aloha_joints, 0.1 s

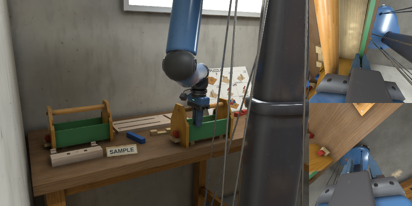R joints 3 -28 126 1 -90 5, 291 -222 157, 14 1 -99, -13 -99 -3, 46. L joints -26 -32 118 0 -85 -43, 224 146 100, 1 -1 -100, -93 -37 -1, 9. Torso joints 845. Base. Camera -817 426 457, 97 -9 -24, -9 -100 0
[-0.449, -0.550, 2.056, -0.001, -1.490, -0.746, 0.10, 0.052, -0.494, 2.200, 0.019, -1.566, 0.084, 0.49, 0.845, 0.000, 0.000, 0.000]

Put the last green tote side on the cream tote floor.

[-0.440, -0.544, 2.027, 0.005, -1.470, -0.757, 0.34, 0.052, -0.495, 2.200, 0.019, -1.565, 0.084, 0.49, 0.845, 0.000, 0.000, 0.000]
